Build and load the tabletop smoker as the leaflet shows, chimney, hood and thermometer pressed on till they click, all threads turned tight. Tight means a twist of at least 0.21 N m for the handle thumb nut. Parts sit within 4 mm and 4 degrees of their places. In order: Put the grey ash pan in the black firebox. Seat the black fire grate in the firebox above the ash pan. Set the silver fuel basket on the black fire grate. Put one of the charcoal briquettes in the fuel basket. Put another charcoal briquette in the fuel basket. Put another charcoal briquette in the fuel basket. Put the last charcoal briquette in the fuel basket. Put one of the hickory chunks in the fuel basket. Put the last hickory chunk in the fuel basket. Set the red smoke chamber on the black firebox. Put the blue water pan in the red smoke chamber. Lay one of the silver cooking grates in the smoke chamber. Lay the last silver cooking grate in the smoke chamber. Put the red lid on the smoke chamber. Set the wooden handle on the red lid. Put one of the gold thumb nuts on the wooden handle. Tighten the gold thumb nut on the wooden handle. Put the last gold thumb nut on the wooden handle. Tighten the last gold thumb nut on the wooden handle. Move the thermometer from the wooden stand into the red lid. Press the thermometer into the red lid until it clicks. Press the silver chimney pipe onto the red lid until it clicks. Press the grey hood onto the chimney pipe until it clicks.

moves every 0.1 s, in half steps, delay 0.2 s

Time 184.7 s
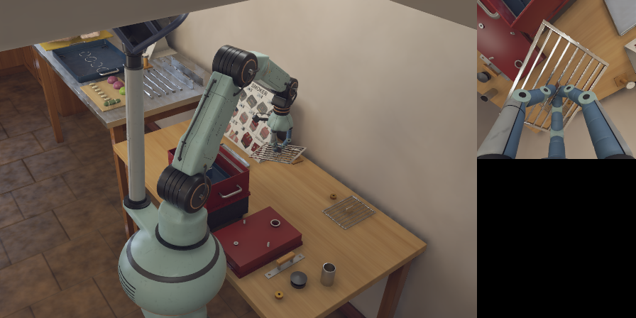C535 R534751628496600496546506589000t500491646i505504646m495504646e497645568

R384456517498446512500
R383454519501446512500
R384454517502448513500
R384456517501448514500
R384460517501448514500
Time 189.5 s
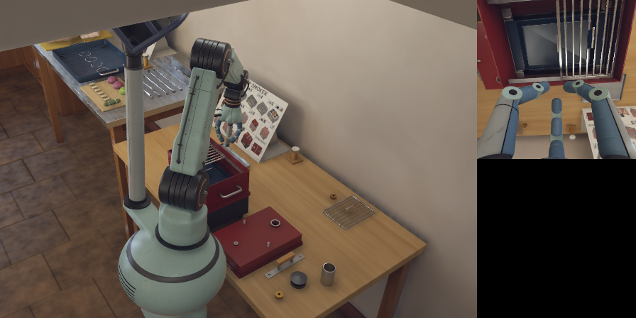C535 R500755633491599493510508599026t500479646i518511646m482511646e485642570

R620556483502570488500
R620556483502572488500
R620556483502572488500
R620556483504570488500
R622556484506572489500
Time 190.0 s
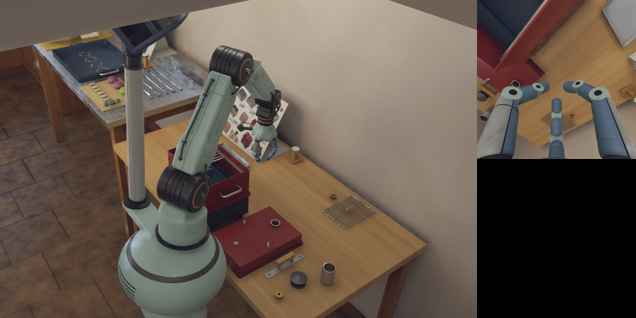C535 R533770629497600497570504571026t500479646i518511646m482511646e500651574

R619554484507572490500
R621556485507572490500
R622558484509572491500
R622558484510572494500
R621556485510572494500
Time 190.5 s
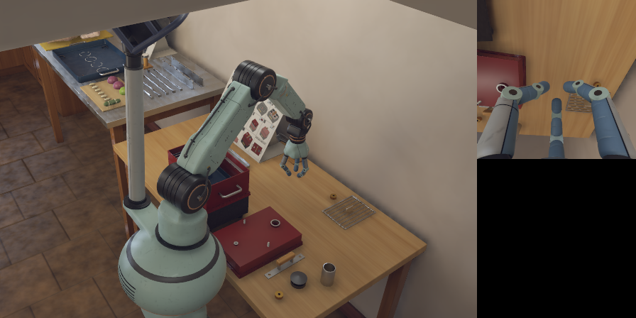C535 R566784625504600503599495512026t500479646i518511646m482511646e518664576

R622556484512572495500
R622556484512572495500
R619556484514570496500
R618558486514570496500
R607552487514562496500
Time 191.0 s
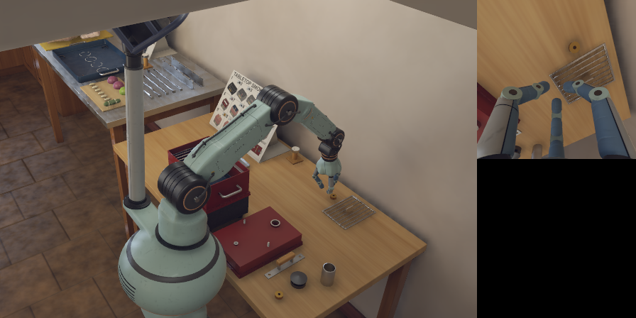C535 R598799621510599508585495448026t500479646i518511646m482511646e535686575

R583540490511548497500
R556526493509532496500
hold
R505504503501504498500
hold
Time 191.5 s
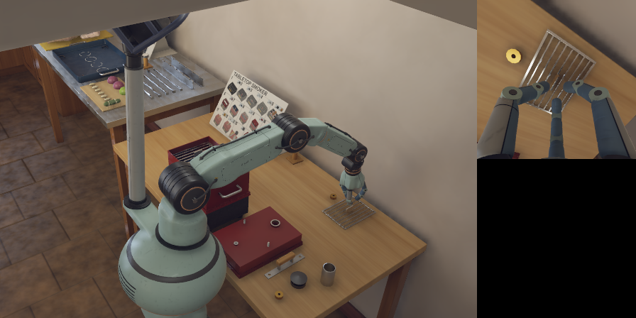C535 R618808619515598511559500419026t500479646i518511646m482511646e543704572

hold
R500502500t500497500i503501500m497501500
hold
R500502500
hold
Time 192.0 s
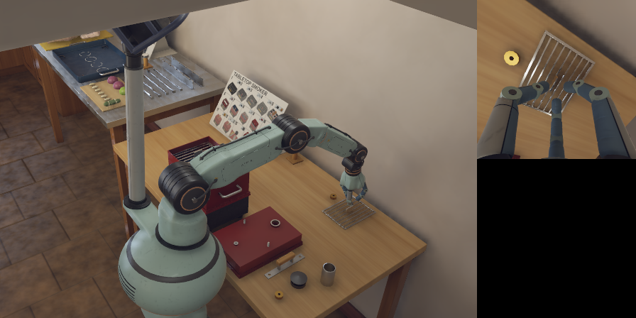C535 R618808619516598511559500419030t500477646i520511646m480511646e543704572

hold
hold
R501518498t500505500i496498500m504498500
R502536496
R502546496t500505500i496498500
R501544498t500505500i496498500m504498500
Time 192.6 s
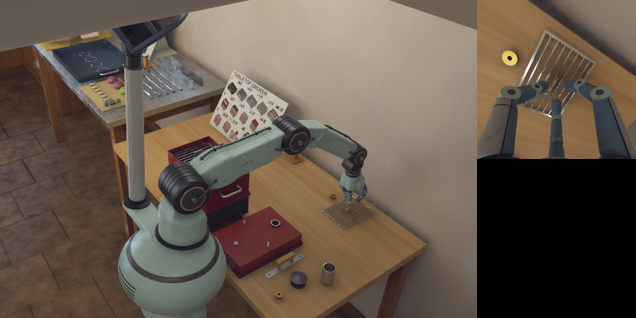C535 R618812618516598511559500419026t500479646i518511646m481511646e544707572

R498536499501500498500t500505500i496498500m504498500
R498524499t500505500i496498500m504498500
R500512500t500505500i496498500m504498500
Rt500505500i496497500m504498500
Rt500505500i496497500m504497500
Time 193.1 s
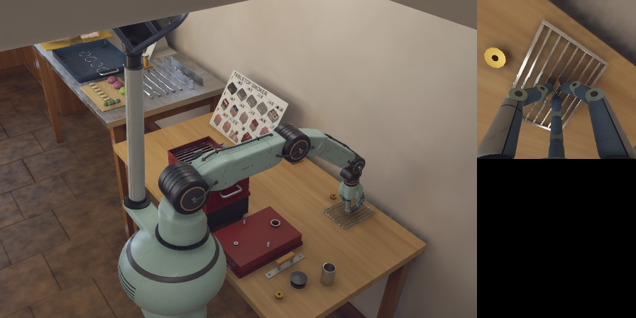C535 R618820618516598511559499419013t500487647i513508647m487508646e544713573

Rt500499500i496497500m504497500
Ri495497500m504497500
Ri495497500m500500499
R500500500i494497499
Rt500507497i493495495m507495496
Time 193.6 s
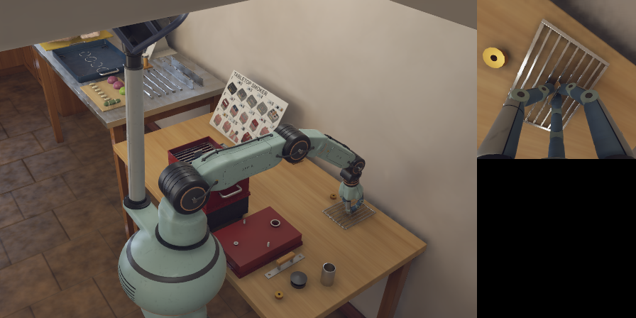C535 R618820618516598511559499419006t500487647i508505648m491505647e544713573

Rt500517491i481488485m521488487
Rt500526483i472483473m530482475
Rt500527481i470482470m531482472
Rt500526482i471482471
R500496500
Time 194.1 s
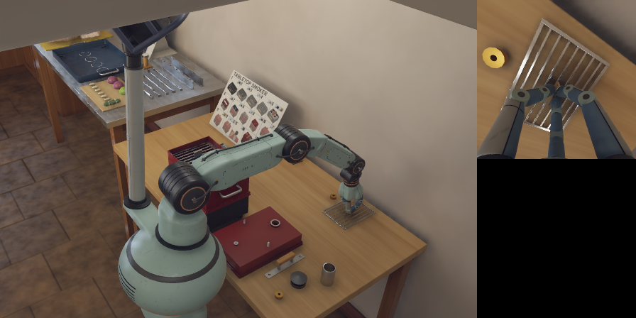C535 R618820618516598511559499419000t500490646i504503645m494503645e544713573

R500484500t500525483
R497468501500498500500m529483473
R487450507497486501500
R474440515493472501500
R463440523491458500500
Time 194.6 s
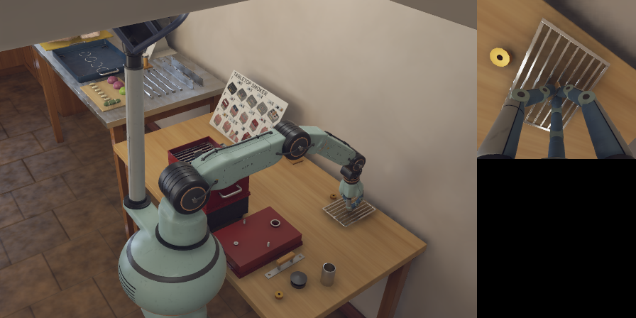C535 R617814619516598511562499422000t500490645i504503645m495503645e543707573

R455446528488448501500
R451450528488446501500
R451450528490446502500
R452450526489446503500
R451448528489444503500
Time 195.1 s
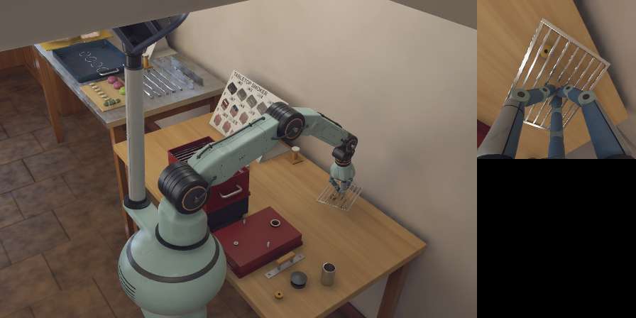C535 R605800626512599508590493457000t500490645i504503645m495503645e537693576

R451448528491446504500
R449450527491446504500
R445452523492446502500
R440450518494446503500
R438448514494446506500
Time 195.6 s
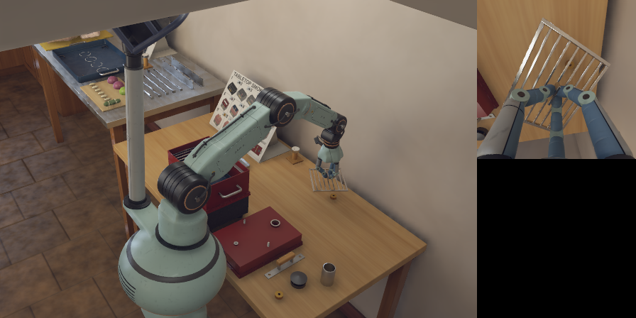C535 R591786632507600504599493509000t500490645i504503645m495503645e529682580

R434450508494446506500
R429450505494444506500
R425450501494446506500
R418450497494446506500t500526483
R416450491496446507500
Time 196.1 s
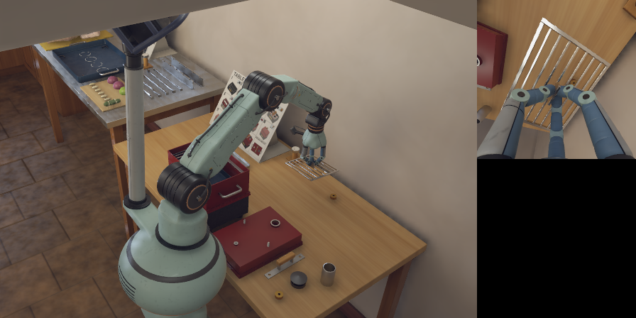C535 R572773634501600501582499557000t500490645i504503645m495503645e519668579

R412450487496444507500
R406448484496444507500
R402450479497446510500
R396450474497446510500
R392450469497446510500
